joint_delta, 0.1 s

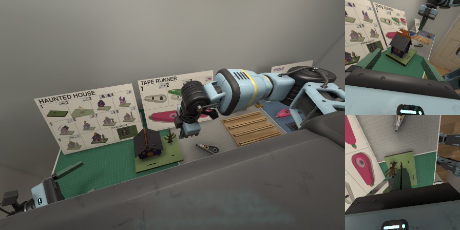R joints 91 43 -91 127 -103 84 -5, 345 -140 185, 8 7 -99, -100 1 -8, 2. L joints -22 27 18 124 110 -63 101, 286 238 161, 45 -88 -14, -89 -46 -1, 109. Torso joints 510. Base. Camera 96 -22 624, 62 -18 -76, -28 -96 0

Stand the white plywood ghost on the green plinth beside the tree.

R456445487461474473520499 L500500500501500500500500
